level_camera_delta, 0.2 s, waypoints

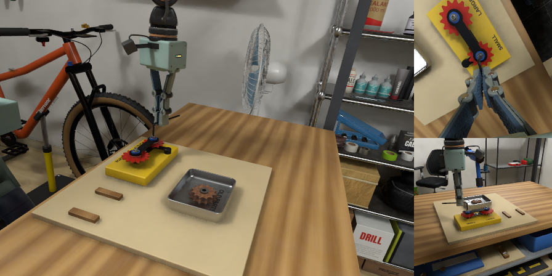R -87 258 677, 2 100 -5, -79 5 61, 2. Base. Camera 372, 4 41 91, 100 -10 0

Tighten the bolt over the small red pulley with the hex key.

R502500499499509500498 B500500500
